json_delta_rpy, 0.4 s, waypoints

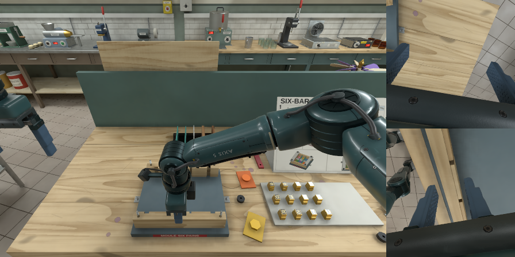R 409 39 91, -1 0 -100, 100 0 -1, 38. L 421 371 316, 1 0 -100, 0 100 0, 110. Base. Head 0 36. Camera 117 0 593, 81 0 -59, 0 -100 0

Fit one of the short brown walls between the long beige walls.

{"right": {"position": {"x": 0.0, "y": 0.0, "z": 44.0}, "rotation": {"roll": 0.4, "pitch": -0.4, "yaw": -0.4}}, "left": {"position": {"x": 0.0, "y": 0.1, "z": 1.0}, "rotation": {"roll": 0.0, "pitch": 0.4, "yaw": 0.0}}, "base": {"forward": 0.6, "left": 0.0, "turn_left": 0.0}}
